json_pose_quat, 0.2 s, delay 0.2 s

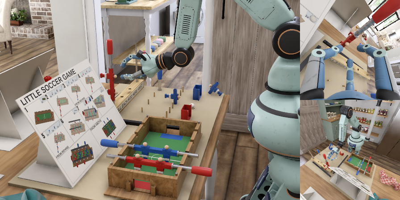R 591 -69 198, 93 -7 -36, 2 -97 23, 42, tips 0 -29 147, 25 14 147, -25 14 146. Base. Camera 125 1243 661, 25 -89 -39, -96 -26 -2
{"arm": {"position": [0.591, -0.069, 0.198], "rotation": [0.090, 0.820, 0.071, 0.561], "gripper": 0.042, "thumb": [0.000, -0.029, 0.147], "index": [0.025, 0.014, 0.147], "middle": [-0.025, 0.014, 0.146]}, "base": [0.000, 0.000, 0.000]}

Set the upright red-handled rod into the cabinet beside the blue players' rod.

{"arm": {"position": [0.600, -0.063, 0.180], "rotation": [0.016, 0.767, -0.013, 0.641], "gripper": 0.041}}
